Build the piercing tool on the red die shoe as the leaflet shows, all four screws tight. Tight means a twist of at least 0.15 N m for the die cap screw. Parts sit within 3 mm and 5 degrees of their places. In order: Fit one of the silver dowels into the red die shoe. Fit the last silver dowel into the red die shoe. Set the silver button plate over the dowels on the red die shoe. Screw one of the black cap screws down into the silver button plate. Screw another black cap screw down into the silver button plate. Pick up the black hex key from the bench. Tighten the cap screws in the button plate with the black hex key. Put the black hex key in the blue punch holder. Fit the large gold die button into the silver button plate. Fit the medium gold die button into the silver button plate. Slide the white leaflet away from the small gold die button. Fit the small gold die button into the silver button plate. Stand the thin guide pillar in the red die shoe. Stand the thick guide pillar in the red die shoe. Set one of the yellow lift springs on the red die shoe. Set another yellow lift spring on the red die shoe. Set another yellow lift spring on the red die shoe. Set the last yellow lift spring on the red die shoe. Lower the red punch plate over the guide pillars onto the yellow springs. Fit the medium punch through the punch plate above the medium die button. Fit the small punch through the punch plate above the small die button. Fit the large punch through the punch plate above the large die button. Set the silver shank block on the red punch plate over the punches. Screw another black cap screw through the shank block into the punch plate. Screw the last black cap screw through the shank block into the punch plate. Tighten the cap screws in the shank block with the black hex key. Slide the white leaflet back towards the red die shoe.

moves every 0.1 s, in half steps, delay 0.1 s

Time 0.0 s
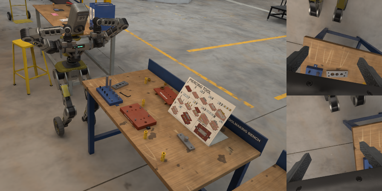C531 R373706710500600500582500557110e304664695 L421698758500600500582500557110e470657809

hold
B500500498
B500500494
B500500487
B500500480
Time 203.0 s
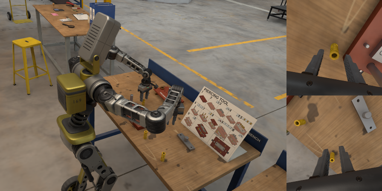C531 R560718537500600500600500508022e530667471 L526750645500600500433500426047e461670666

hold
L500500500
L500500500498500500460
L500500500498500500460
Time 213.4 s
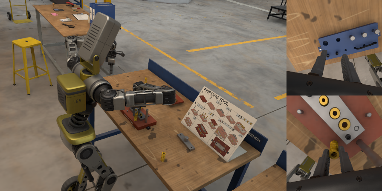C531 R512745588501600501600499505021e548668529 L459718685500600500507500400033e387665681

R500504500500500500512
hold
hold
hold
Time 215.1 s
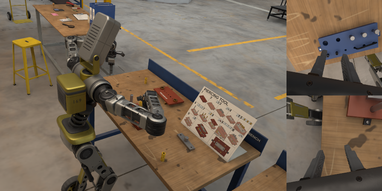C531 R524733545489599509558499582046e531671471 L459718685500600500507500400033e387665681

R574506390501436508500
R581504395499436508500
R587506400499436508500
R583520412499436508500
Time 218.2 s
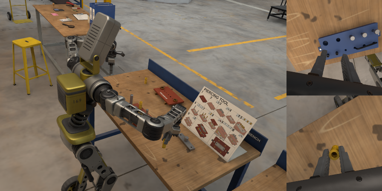C531 R554740526476597492469500595021e530675470 L459718685500600500507500400033e387665681

R492484630e559480602
R484484629
R474484627
R466484626
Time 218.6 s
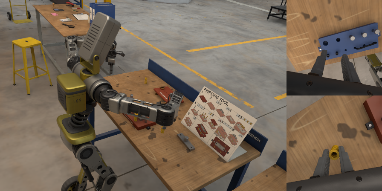C531 R553737555476597491469501595021e544671493 L459718685500600500507500400033e387665681

R458484623
R451484620e510486605
R445488615
R447502603
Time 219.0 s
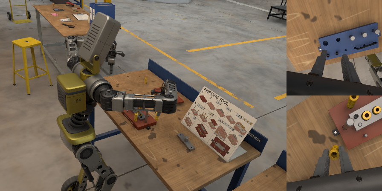C531 R544733583476597491469501595021e548669517 L459718685500600500507500400033e387665681

R452520586
R470536552
R489542520
R499528504
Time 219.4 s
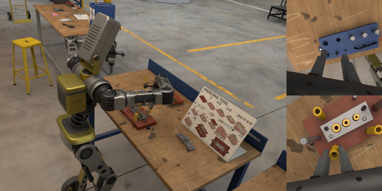C531 R534737602476597491469501595021e547672535 L459718685500600500507500400033e387665681

R500508500500500498500
R500500500
hold
hold
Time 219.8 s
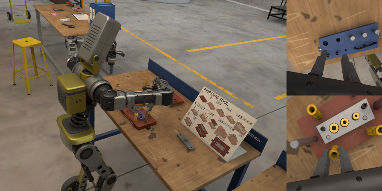C531 R533741602476597492469501595021e547673536 L459718685500600500507500400033e387665681

hold
R500502500
R500504500500500502500
R502508500
R500510500
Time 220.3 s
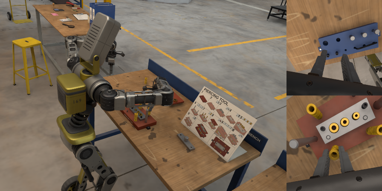C531 R534741602476597492469501595021e547674536 L459718685500600500507500400033e387665681

R500510500
R500508500
R500508500
R500510500
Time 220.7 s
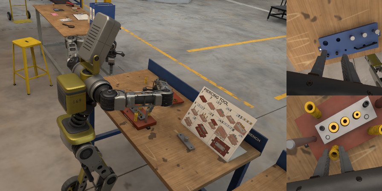C531 R534743602476597491469501595021e547675536 L459718685500600500507500400033e387665681

R500510500
R500508500
R500506500
hold
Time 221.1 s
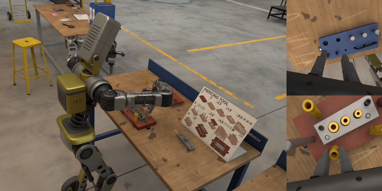C531 R534746602476597491469501595021e547676536 L459718685500600500507500400033e387665681

R500500500500500500512
hold
hold
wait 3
R500476500
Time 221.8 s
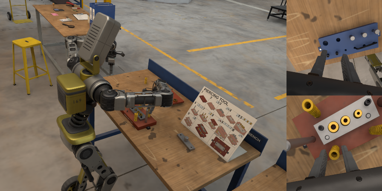C531 R534746602476597492469501595033e547676536 L459718685500600500507500400033e387665681

R500450500
R500442500
R498450500e499468496
R500470500
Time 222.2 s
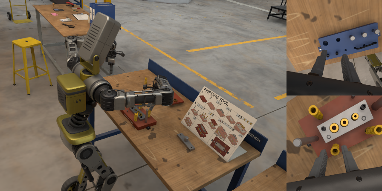C531 R534737602476597492469500595033e547672536 L459718685500600500507500400033e387665681

R500490500
hold
hold
B505500499
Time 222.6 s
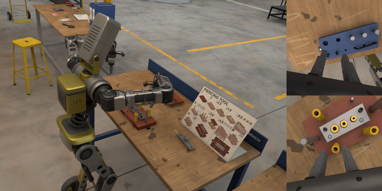C531 R534733602476597491469501595033e547669535 L459718685500600500507500400033e387666681

B517500498
B532500496
B542500495
B542500495
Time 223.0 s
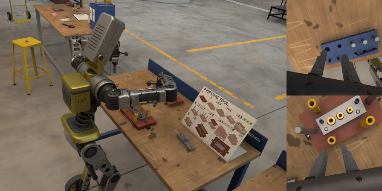C531 R542733607476597492470501595033e552669539 L468718690500600500506500400033e394666685

B533500496
B517500498
hold
hold
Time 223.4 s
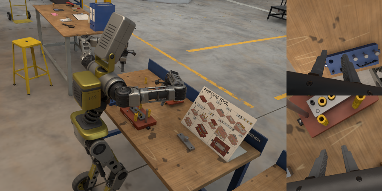C531 R553734613475597492471501596033e564669545 L480719697500600500505500400033e407666694

hold
hold
hold
hold
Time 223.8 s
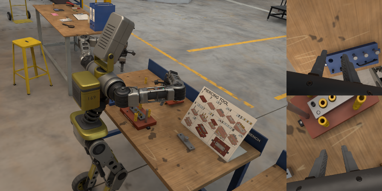C531 R552733612475597492471501596033e564669545 L479718697500600500506500400033e407666693

R504496485500512498500 L518508513500492498513
R513492468501526496500 L540520529501484494500
R525488443501546494500 L566532545502474490500
R533482422501564492500 L587540562502464488500
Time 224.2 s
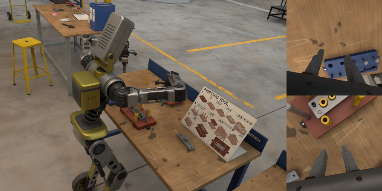C531 R554732607477597496485501599033e564668540 L485721701503600500514500401046e410665694

R540478403500578490500 L600546572504458486500
R544476389496588487500 L604548575506456485500e596494507
R544474386494592489500 L603550577508456485500
R547474384494592489500e458492382 L603548579508456487500
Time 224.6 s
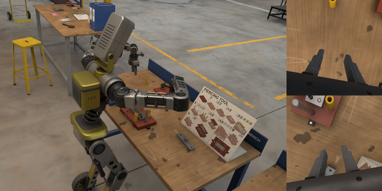C531 R563727585487599506545500589033e563665513 L507732717512599505545500411046e429663697

R547474382489592490500 L601548577508458487500
R545474384489590494500 L594542570510462487500
R541476393488582496500 L571532554509470491500
R535480408488570496500 L545520535507480495500
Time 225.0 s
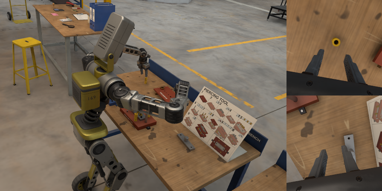C531 R573721559498600506592500539033e552666490 L528742733517597516569500428046e453669694

R524484435490550498500 L524510518505490497500
R514490460494532499500
R509496479496516499500
hold
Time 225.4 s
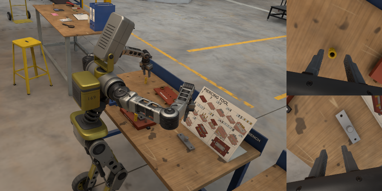C531 R577718546500600501600500506033e546669481 L532744736517597519574500433046e462674691

R500500500
hold
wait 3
L498500500
hold
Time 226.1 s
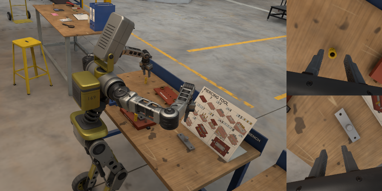C531 R578718546500600500600500506033e546669481 L532744736517597519574500432046e461673691

hold
hold
L500516502
L500534502
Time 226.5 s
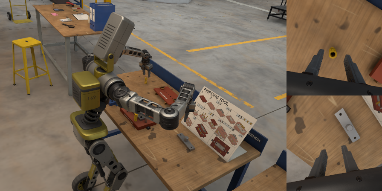C531 R578718546500600500600500506033e546669481 L532744736517597519574500432046e461673691

L500542502
L502536502498500498500
L500522500
hold
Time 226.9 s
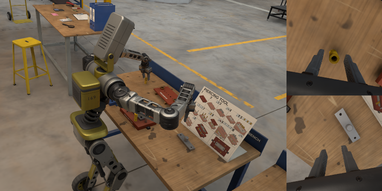C531 R578718546500600500600500506033e546669481 L532752736518597518574499433046e463678690

L500500500
hold
L500500500500500500460
L500500500500500500460
L500500500500498500475
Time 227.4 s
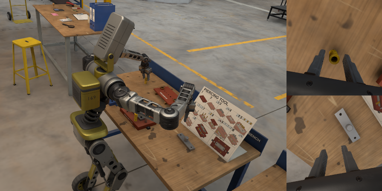C531 R578718546500600500600500506033e546669481 L532753736518597518574499433026e463679690

hold
hold
hold
L500476500
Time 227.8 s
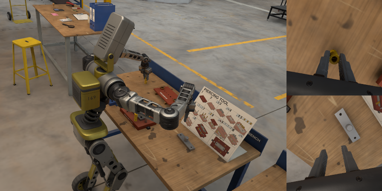C531 R578718546500600500600500506033e546669481 L532753736518597519574499433021e463679690

L500450500
L500416500
L498392498
L494380489
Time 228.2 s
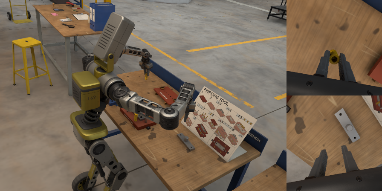C531 R578718546500600500600500506033e546669481 L532739736518597519574499433021e461673691

L486384473
L470406447e442434507
L456432422
L446462404
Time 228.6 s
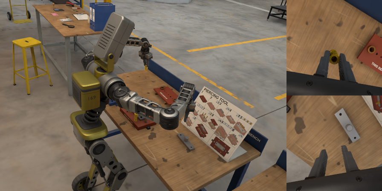C531 R578718546500600500600500506033e546669481 L527716727518596519574499433021e451659693

L442486392
L443498386
L445500384
L450502383
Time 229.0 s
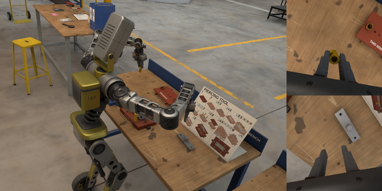C531 R578718546500600500600500506033e546669481 L514712704518596519574499433021e434653694

L456502382e479486495
L462502379e493478493
L465502375
L471502374
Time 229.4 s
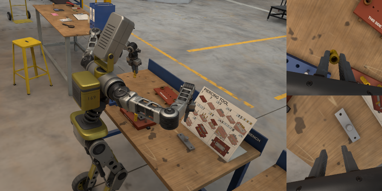C531 R578718546500600500600500506033e546669481 L505712677518596519574499433021e428650693

L475502375
L481502374e569456472
L486502370e585446461
L492504369e599446447
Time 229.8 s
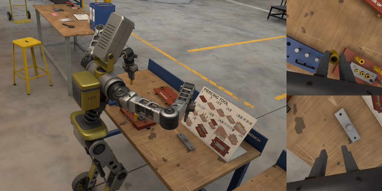C531 R578718546500600500600500506033e546669481 L500712650518596520574500433021e438643690

L496506372498502502500
L497520378
L497538388
L498554413
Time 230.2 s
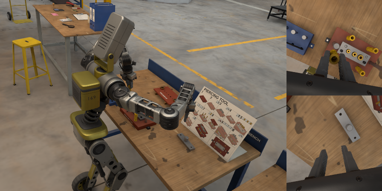C531 R578718546500600500600500506033e546669481 L498715623518596520574500433021e460632676

L499568439
L500578464
L501580482e557534462
L499568492
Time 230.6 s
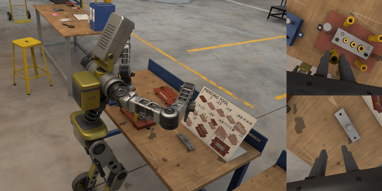C531 R578718546500600500600500506033e546669481 L498730612517597519574500433021e479636662

L499552496
L500530498
hold
hold
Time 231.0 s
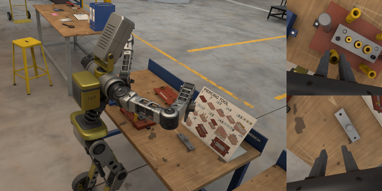C531 R578718546500600500600500506033e546669481 L498740612518597519574500433021e487642658

hold
L500502500
L500506502500500498500
L500508502
L500510502
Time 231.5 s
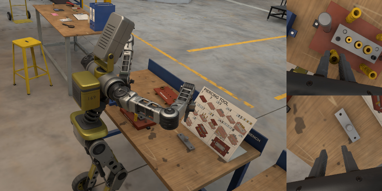C531 R578718546500600500600500506033e546669481 L498741612518596519574499433021e487642658

L500510500
L500510500
L500510500
L500510500
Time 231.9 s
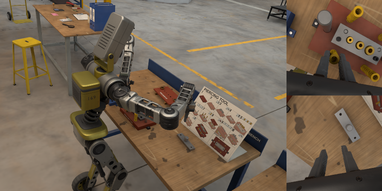C531 R578718546500600500600500506033e546669481 L498743612518596519574499433021e488644657

L500508500
L500508500
L500508500
hold
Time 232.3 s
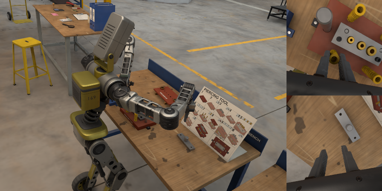C531 R578718546500600500600500506033e546669481 L498745612518596519574499433021e489646657

L500500500500500500512
L500500500
hold
hold
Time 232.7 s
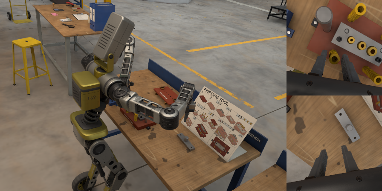C531 R578718546500600500600500506033e546669481 L498746612518596519574499433033e490646657

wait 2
R501482508504508503531 L500476500
R501468522507518507500 L502450502500500498531
R499474559511528510500 L507424521499504492500e440442535
R501492593514538512500e536472554 L513408545496508487500e403438564
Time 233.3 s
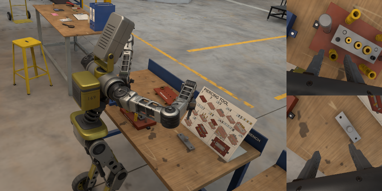C531 R578714550497600504600504496064e547668482 L498738612520596519574498432060e487643658

R504512616516540513500e540474565 L524426579494508487500e380464590
R505526624518538513500e539486571 L532458606494508487500e373500601
R504536626519538511500 L538482619494508487500e374528594
R506536627519538507500 L540494622496508487500e382548579
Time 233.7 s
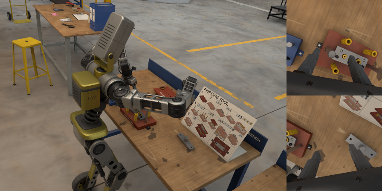C531 R578717576490598518594516469064e556663496 L504724631531594513568487428064e462635677

R506534627521538505500 L544498620496506487500e394568566
R508534627521538505500 L550498619496506487500e411580553
R510534627522538503500 L556500618498508488500e434570536
R510534627522538501500 L561500615496508487500
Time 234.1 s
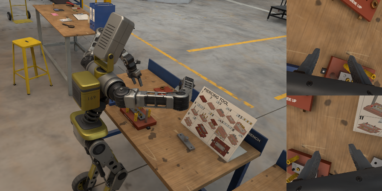C531 R580725604493593535580526446064e562664514 L515724658540591507563478426064e438649692

R511534625522536499500 L568498608496508489500
R513534625520536499500 L575498605496508489500
R513536625521538497500 L583498600496508487500
R513538622521540495500 L588498595496508487500e551520500
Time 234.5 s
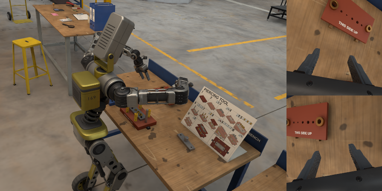C531 R582732632504587549562536430064e565668533 L530724682548588501556470423064e434658696

R512544601521536493500 L591504589494508487500e563528498
R512550579519532493500 L592514583494508485500e570540495
R509548548515526494500 L577534567494508487500e568552492
R505540521511518496500 L561552548494508487500e556564491
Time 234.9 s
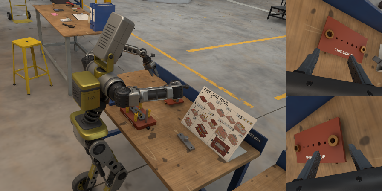C531 R584742653521579558544545422064e562673552 L549726702556583494549461422064e447665695

R503522505 L542568529496506487500
L526576512496506489500
L514566502495504493500
L507550497497502495500
